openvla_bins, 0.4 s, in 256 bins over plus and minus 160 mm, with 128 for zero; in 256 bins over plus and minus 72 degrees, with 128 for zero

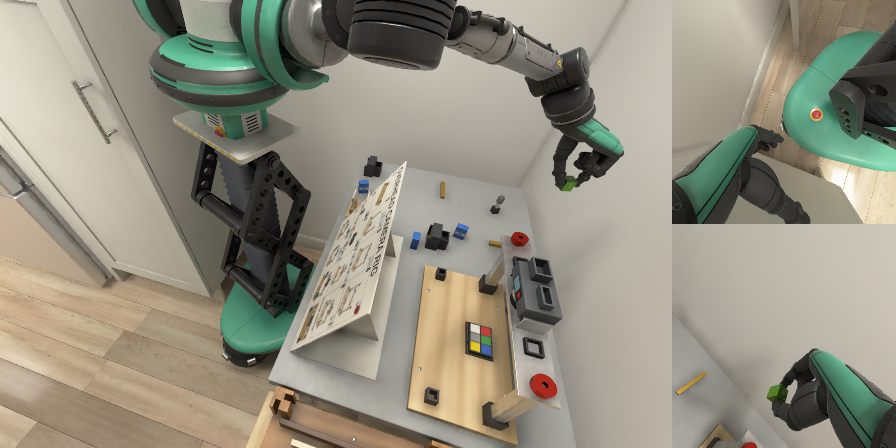R 453 -84 591, 4 79 61, 100 2 -9, 6, tips 15 32 124, 15 61 125, 7 45 63, -10 43 56, -22 42 51. L -410 -28 1363, -48 85 22, -63 -16 -76, 96, tips 15 12 123, 21 -106 124, 4 -106 125, -13 -107 122, -28 -104 102. Base. Camera 1484, 3 -70 -72

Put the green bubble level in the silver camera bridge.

103 184 81 125 132 135 0 128 128 128 128 128 128 128 128 128 128 128 128 128 128 128 128 128 128 128 128 128 255 128 128 128 128 128 128 128 128 128 128 128 128 128 128 128 128 128 128
